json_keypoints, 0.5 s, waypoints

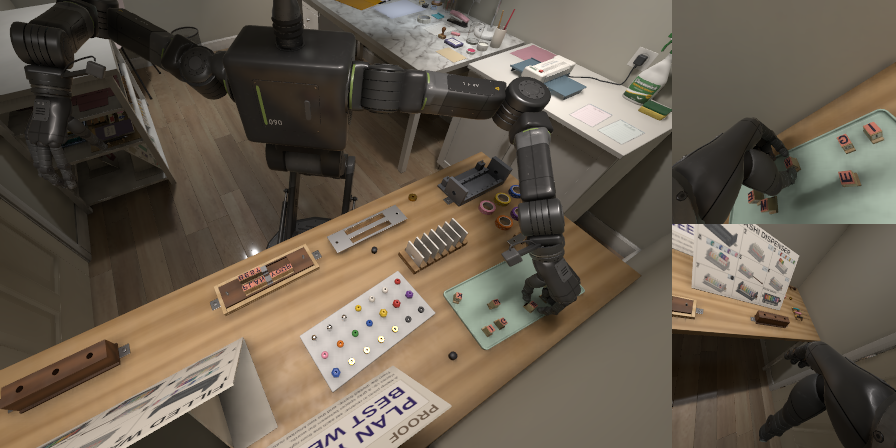R 317 -398 242, 0 0 -100, 100 0 0, 96, tips 15 -12 123, 21 106 124, 4 106 125, -13 107 122, -28 104 102. L 395 627 36, 2 3 -100, -72 -70 -4, 10, tips 16 -29 124, 15 -65 126, 6 -43 74, -10 -40 66, -22 -39 59. Base. Camera 721 218 694, -58 -9 -81, -15 99 0
{"right": {"points": [317.2, -398.3, 361.9, 258.9, -398.3, 242.0, 374.9, -398.3, 241.7], "thumb": [14.9, -12.1, 123.1], "index": [21.1, 105.7, 124.2], "middle": [4.0, 106.4, 125.3], "ring": [-12.5, 106.7, 121.6], "little": [-28.1, 104.4, 102.2]}, "left": {"points": [392.3, 623.8, 156.3, 384.6, 617.0, 35.9, 405.8, 637.6, 37.0], "thumb": [15.5, -29.3, 124.4], "index": [15.2, -64.5, 125.7], "middle": [6.4, -43.2, 74.1], "ring": [-10.1, -40.2, 65.7], "little": [-21.6, -39.4, 59.0]}, "base": [0.0, 0.0, 0.000]}

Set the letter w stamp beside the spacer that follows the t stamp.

{"right": {"points": [317.4, -398.2, 361.9, 259.1, -398.1, 242.1, 375.1, -398.2, 241.7], "thumb": [14.9, -12.0, 123.1], "index": [21.1, 105.6, 124.2], "ring": [-12.6, 106.7, 121.6]}, "left": {"points": [392.3, 623.7, 150.2, 385.1, 617.5, 29.7, 405.5, 637.2, 30.9], "thumb": [15.5, -31.8, 124.4], "index": [15.6, -61.5, 125.7], "middle": [6.3, -43.1, 74.1], "ring": [-10.2, -40.2, 65.8], "little": [-21.4, -39.4, 59.1]}, "base": [0.0, 0.1, 0.000]}
